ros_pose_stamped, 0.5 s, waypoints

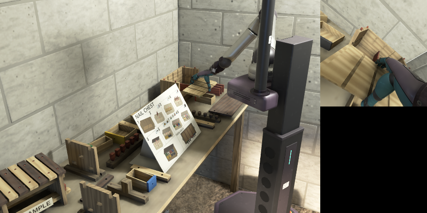R 553 -8 104, 17 9 -98, 88 44 19, 96, tips 15 -18 120, 22 112 121, 4 112 123, -12 111 119, -28 105 102. Base. Camera -1007 1295 930, 76 -49 -43, -55 -83 -3
pose: {position: {x: 0.5532, y: -0.0082, z: 0.1041}, orientation: {x: 0.524, y: 0.846, z: 0.081, w: 0.048}}
gripper: {position: 0.0960}
thumb: {thumb_x: 0.0154, thumb_y: -0.0177, thumb_z: 0.1202}
index: {index_x: 0.0215, index_y: 0.1120, index_z: 0.1208}
middle: {middle_x: 0.0045, middle_y: 0.1119, middle_z: 0.1226}
ring: {ring_x: -0.0119, ring_y: 0.1114, ring_z: 0.1188}
little: {little_x: -0.0278, little_y: 0.1047, little_z: 0.1020}
base: {forward: 0.0000, left: 0.0000, turn_left: 0.000}

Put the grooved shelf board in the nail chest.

pose: {position: {x: 0.5602, y: -0.0048, z: 0.1057}, orientation: {x: 0.524, y: 0.846, z: 0.082, w: 0.051}}
thumb: {thumb_x: 0.0126, thumb_y: -0.0052, thumb_z: 0.1227}
index: {index_x: 0.0212, index_y: 0.1000, index_z: 0.1247}
middle: {middle_x: 0.0039, middle_y: 0.1055, middle_z: 0.1239}
ring: {ring_x: -0.0124, ring_y: 0.1070, ring_z: 0.1205}
little: {little_x: -0.0277, little_y: 0.1048, little_z: 0.1020}
base: {forward: 0.0003, left: -0.0004, turn_left: 0.000}
